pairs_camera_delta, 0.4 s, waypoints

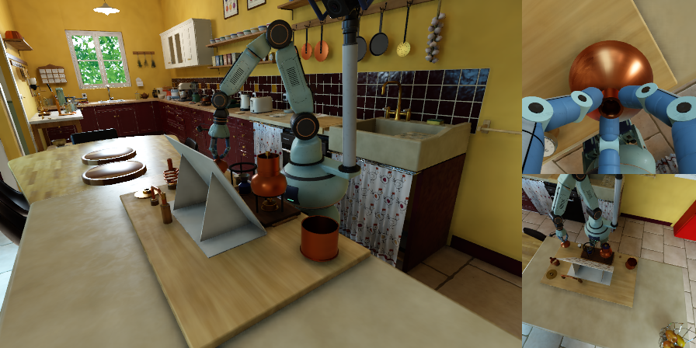R -200 -86 1284, -12 93 34, 50 -24 83, 16, tips 0 -15 146, 15 9 146, -13 8 146. Base. Camera 477, -4 -94 -34

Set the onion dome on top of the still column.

position x=+0 y=-10 z=-4 grip=-16 thumb thumb_x=+0 thumb_y=+13 thumb_z=-6 index index_x=-15 index_y=-10 index_z=-9 middle middle_x=+14 middle_y=-9 middle_z=-9 | base forward=+0 left=+0 turn_left=+0.0
